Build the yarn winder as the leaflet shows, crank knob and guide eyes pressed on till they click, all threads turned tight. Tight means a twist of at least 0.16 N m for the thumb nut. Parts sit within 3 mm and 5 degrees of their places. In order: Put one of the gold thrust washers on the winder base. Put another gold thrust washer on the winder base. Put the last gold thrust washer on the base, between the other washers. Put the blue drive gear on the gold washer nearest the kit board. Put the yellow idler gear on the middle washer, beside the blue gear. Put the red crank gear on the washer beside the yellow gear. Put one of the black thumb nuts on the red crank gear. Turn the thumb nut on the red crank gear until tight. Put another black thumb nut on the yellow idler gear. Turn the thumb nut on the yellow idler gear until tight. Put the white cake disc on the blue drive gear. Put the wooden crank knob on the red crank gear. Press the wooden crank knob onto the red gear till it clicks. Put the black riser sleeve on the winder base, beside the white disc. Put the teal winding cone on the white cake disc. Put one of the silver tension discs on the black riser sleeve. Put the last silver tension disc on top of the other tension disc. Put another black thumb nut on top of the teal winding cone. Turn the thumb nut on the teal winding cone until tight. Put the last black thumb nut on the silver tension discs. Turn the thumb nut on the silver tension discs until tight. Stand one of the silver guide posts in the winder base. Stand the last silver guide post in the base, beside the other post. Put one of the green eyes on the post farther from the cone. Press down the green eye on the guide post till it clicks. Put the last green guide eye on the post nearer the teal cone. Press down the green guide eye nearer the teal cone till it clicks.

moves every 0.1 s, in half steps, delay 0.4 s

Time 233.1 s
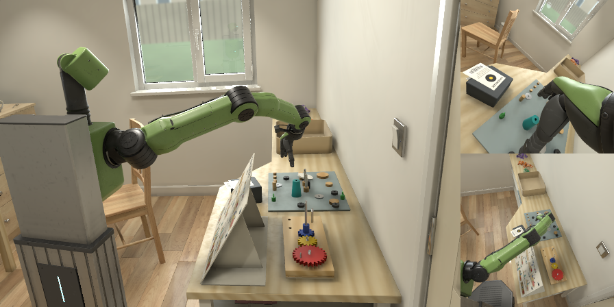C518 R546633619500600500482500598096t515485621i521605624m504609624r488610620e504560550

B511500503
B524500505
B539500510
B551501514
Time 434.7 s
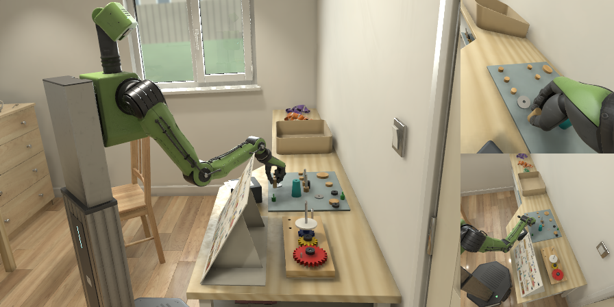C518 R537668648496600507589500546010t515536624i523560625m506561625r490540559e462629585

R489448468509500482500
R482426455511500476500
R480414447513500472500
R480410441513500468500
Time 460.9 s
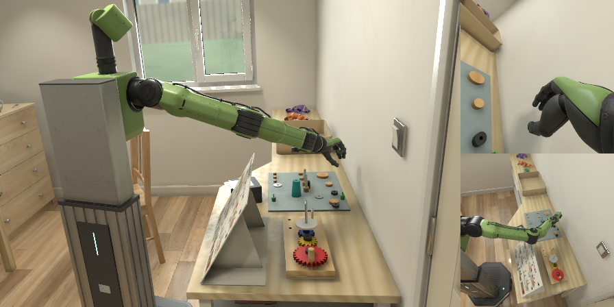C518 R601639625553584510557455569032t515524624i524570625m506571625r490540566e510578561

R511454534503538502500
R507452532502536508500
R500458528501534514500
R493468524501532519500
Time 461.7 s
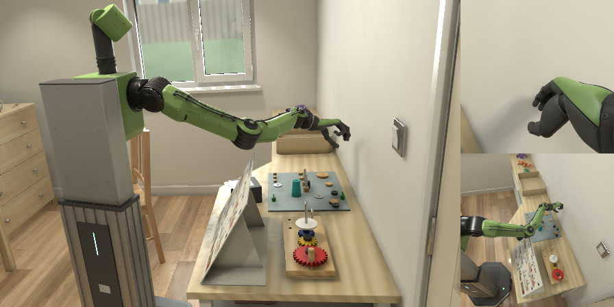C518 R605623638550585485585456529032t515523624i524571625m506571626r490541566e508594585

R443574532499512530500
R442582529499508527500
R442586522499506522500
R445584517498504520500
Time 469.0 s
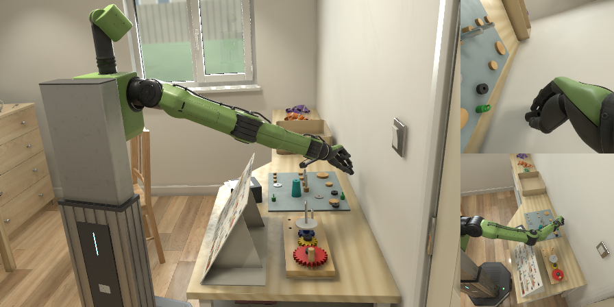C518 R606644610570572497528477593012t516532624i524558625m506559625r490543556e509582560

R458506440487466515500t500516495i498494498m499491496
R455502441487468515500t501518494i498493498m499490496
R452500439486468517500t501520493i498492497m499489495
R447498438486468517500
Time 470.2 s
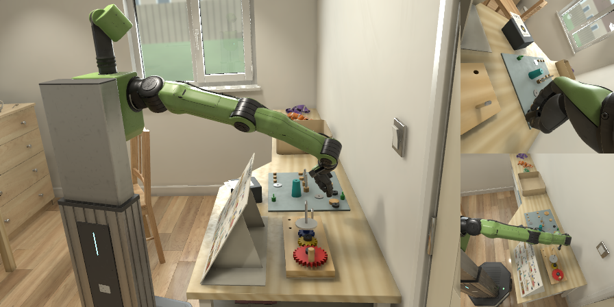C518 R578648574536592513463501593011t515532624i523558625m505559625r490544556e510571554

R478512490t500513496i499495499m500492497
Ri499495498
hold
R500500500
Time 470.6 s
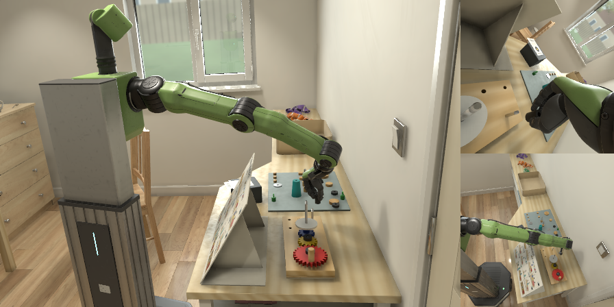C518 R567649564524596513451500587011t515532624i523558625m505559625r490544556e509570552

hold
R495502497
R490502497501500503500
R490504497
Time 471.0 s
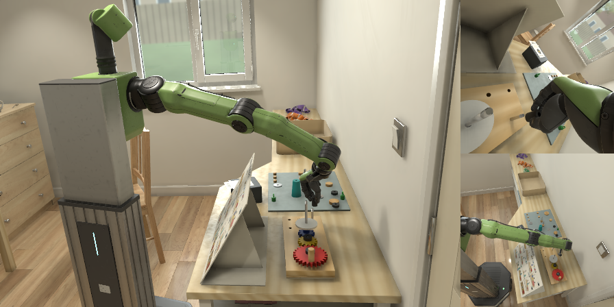C518 R565651563522597513451500587012t515532624i523558625m505559626r490544556e508570551

R492504498502500501500
R494506499502502501500
R497508501502504501500
R499510502500504500500
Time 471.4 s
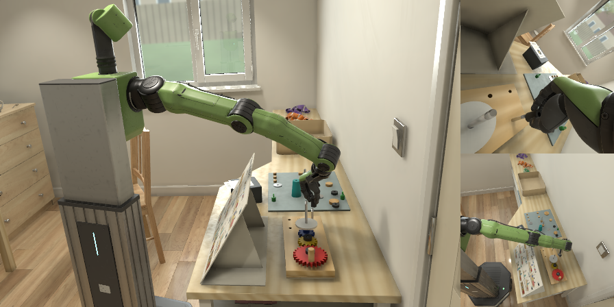C518 R564651563521597513451499587012t515532624i523559625m505559626r490544556e508571551

R500508500500504500500
R500508500500504500500
R500508500500506500500
R500510500500506500500
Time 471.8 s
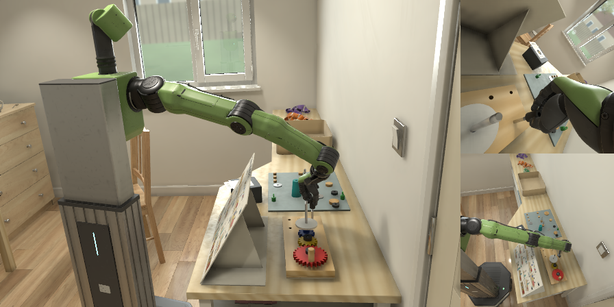C518 R563653563521597514453498588012t515532624i523558625m505559626r490544556e507571550

R499510502500506500500
R499512502500506500500m500491496
R499512502500506500500
R500512500500506500500
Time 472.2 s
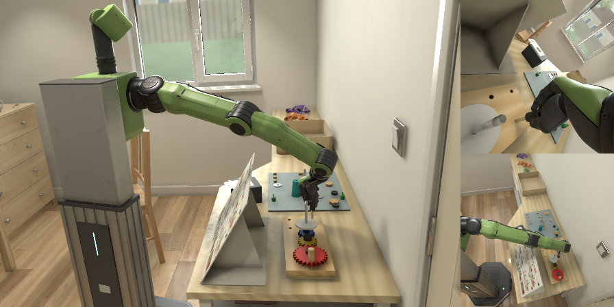C518 R563655563521597513456498590012t515532624i523558625m505559626r490544556e507572549

R502496501500500500500
Ri500495499
hold
hold
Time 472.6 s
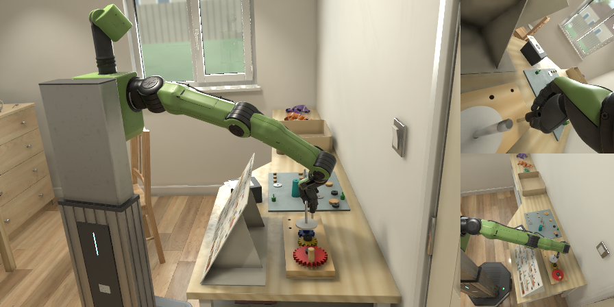C518 R563657563522597512460498592012t515532624i523558625m506559626r490544556e506573548

hold
hold
R500500500
hold
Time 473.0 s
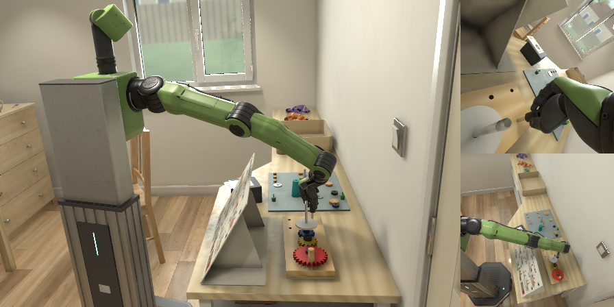C518 R563656563521597512459498591012t515532624i524558625m506559626r490544556e506573549

hold
R499500502
hold
R497502501
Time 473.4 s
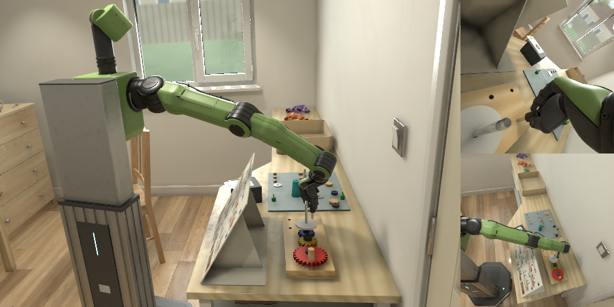C518 R563656563522597512459498591012t515532624i524558625m506559626r490544556e506573549

R498502499
R501502498500502500500
R503502499500504500500
R500506500500504500500
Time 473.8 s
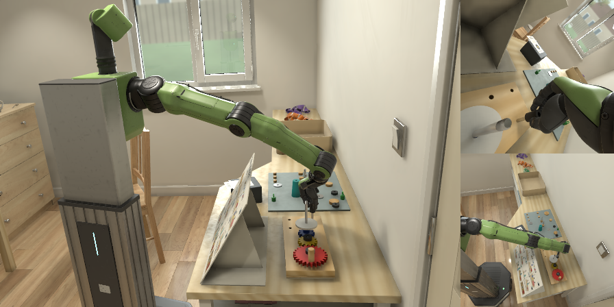C518 R563656563522597512459498591012t515532624i524558625m506559626r490544556e506573549

R499508502500504500500
R499510502500504500500
R499512502500506500500
R499512502500506500500
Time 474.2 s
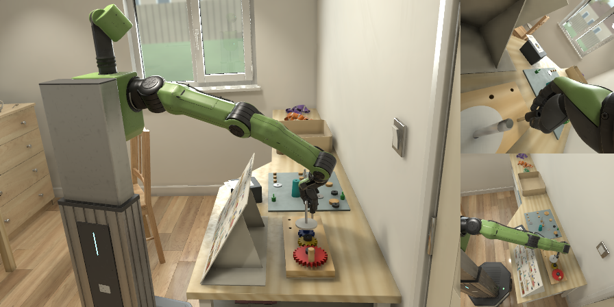C518 R563657563522597512461498592012t515532624i524558625m506559626r490544556e506573549

R499510502500506500500t502514496m500490495
R500510500500506500500
R500510500500508500500
R500510500500508500500
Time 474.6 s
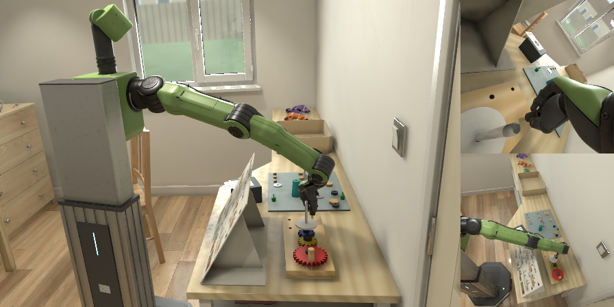C518 R563659563522597511464498593012t515532624i524558625m506559626r490544556e506574548

R499510502500506500500
R499512502500506500500
R499512502500506500500
R500512500500508500500
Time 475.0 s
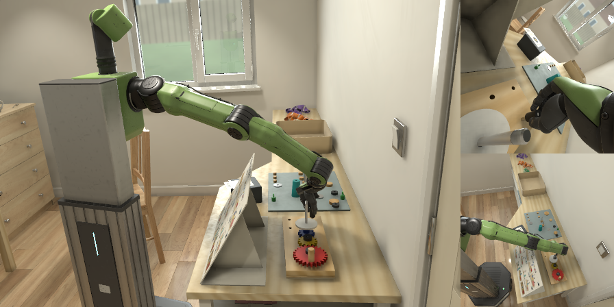C518 R563661563523597509469498595012t516532624i524558625m506559625r490544556e505575547

R500510500500508500500
R500510500500506500500
R499510502501506498500
R499510502500506500500
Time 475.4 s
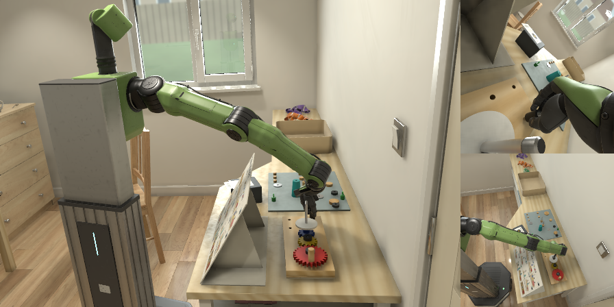C518 R563664563523597508473498596012t516532624i524558625m506559625r490544556e505576547

R499508502500506500500
hold
hold
R500500500
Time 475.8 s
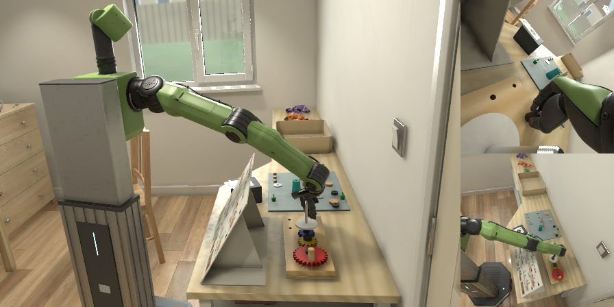C518 R563666563524597508477498597012t516532624i524558625m506559625r490544556e504577546

hold
Rt500507498i499497499m500496498
Rt500499500i500499500m500499500
Rt500499500i500502500m500501500
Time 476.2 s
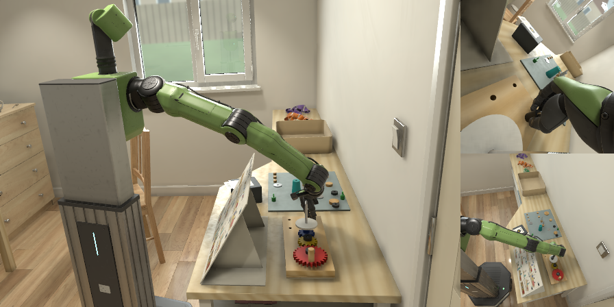C518 R563667563524597507479498598012t516532624i524558625m506559625r490544556e503577546

Rt500498500i500503500m500503500
Rt500497500i500504500m500504500
Rt500494500i500508500m500508500r500499502
Rt500497500m500506500r500499505
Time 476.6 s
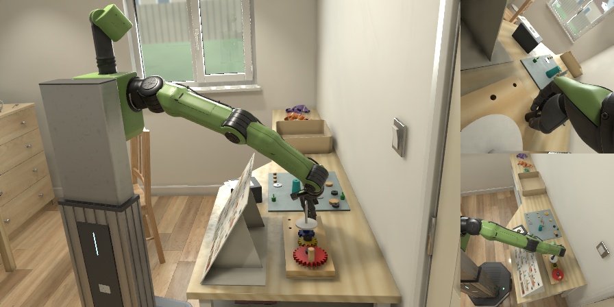C518 R563667563524597507479498598014t516530625i524559625m506559626r490544556e503577546

Rr500499505
Rr500499505
Rt499500500r500499504
R500488500500494500500r500498504
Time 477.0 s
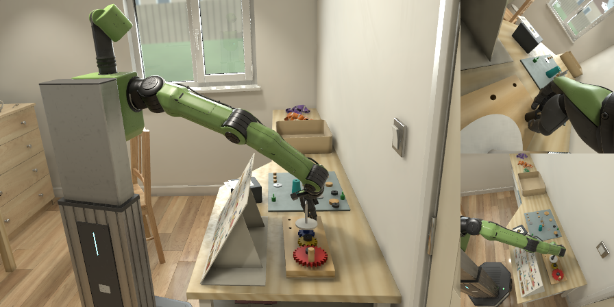C518 R563667563524597507479498598025t516526625i524565625m506566626r490543557e503577546

R500470500500482500500
R503450502500472500500r500499502
R507436504500466500500
R521434523500476500500
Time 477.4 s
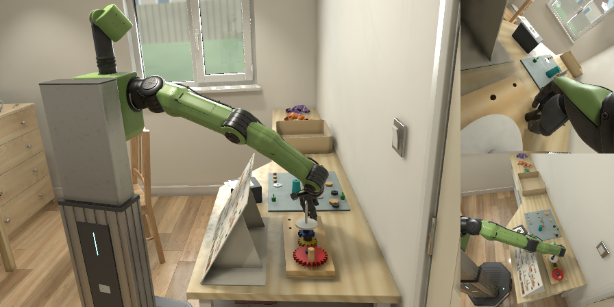C518 R563667563524597507479498598027t515525624i524568625m506568625r490541563e503577546

R540446555497498501500
R554458579497518501500
R558464588497526501500
R552468580498526499500
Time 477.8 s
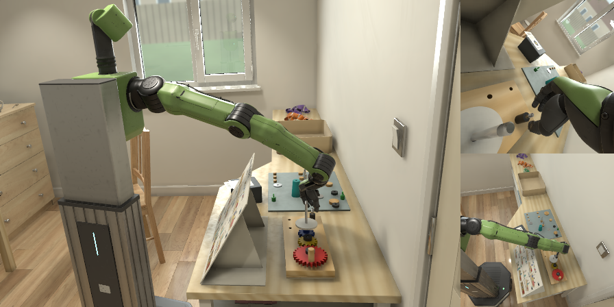C518 R564656564522597512461498592028t515525624i524568625m506568625r490540566e506573548

R543472570498524499500
R536476559501520498500
R528480548501516498500
R519486531501512498500
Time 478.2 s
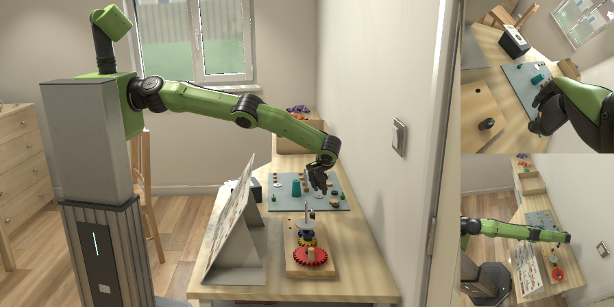C518 R575648579523597507471500596028t515525624i524568625m506568625r490540566e511568556

hold
hold
hold
hold
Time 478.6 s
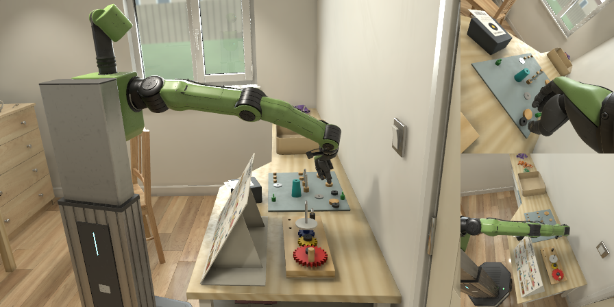C518 R581643590524597504485500599028t515525624i524568625m506568625r490540566e513564561

hold
hold
R500508500e500508500
R500524500e500524500
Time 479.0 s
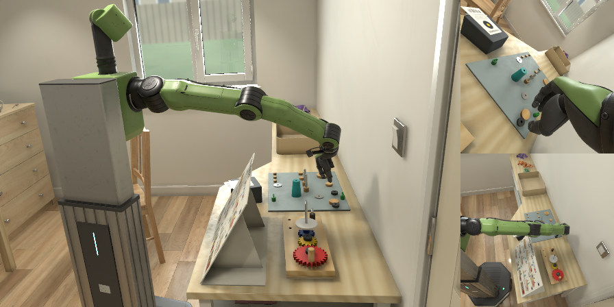C518 R582643591524597504486500599028t515525624i524568625m506568625r490540566e513563562

R500542500e500540500
R500552500e498548499
R502558501e499550497
R502554501e499548497
R500550500e500548500
R502542501e501546503
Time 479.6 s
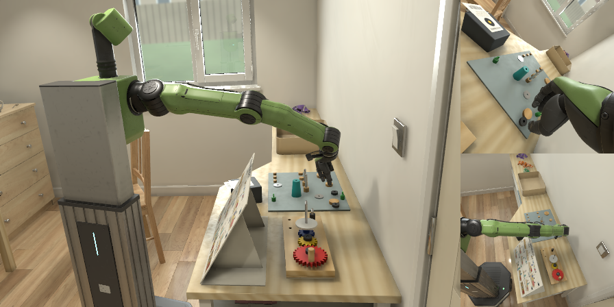C518 R582647591524597504486500599028t515525624i524568625m506568625r490540566e513568562

R502530501e503540504
R502514501
hold
hold
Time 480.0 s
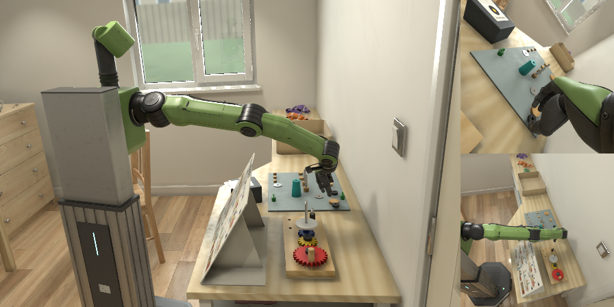C518 R582658591525597503486500599028t515525624i524568625m506568625r490540566e513578562

hold
hold
R492496526500498504500t500496500i500504500m500504500
R484490553500496509500t500492500i500509500m500509500
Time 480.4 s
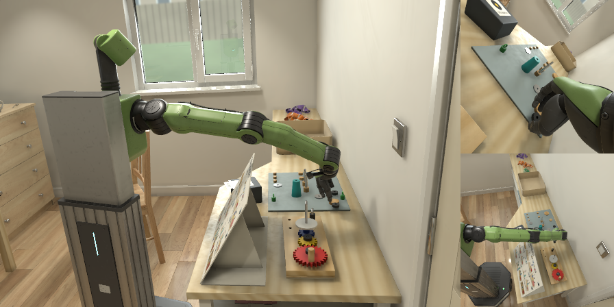C518 R582662591524597504486500599028t515525624i524568625m506568625r490540566e513583562

R476482576498494512500
R471480585497494514500
R467478592498494515500
R461478593498494515500
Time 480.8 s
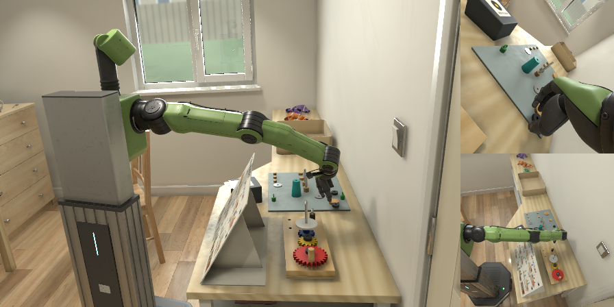C518 R582662592523597504486500599029t515525624i524569625m506569625r490540566e514583563

R458478591498494515500
R456480583497494514500
R457488572498496512500
R459496557497496510500
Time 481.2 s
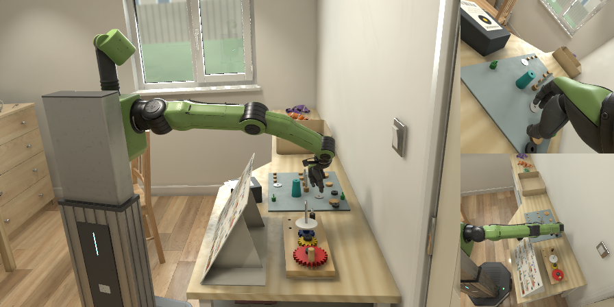C518 R576659609514599503482500598044t515518624i524577625m507577625r490540566e516576570

R464506539498498508500
R469512522499500506500
R482510508
hold
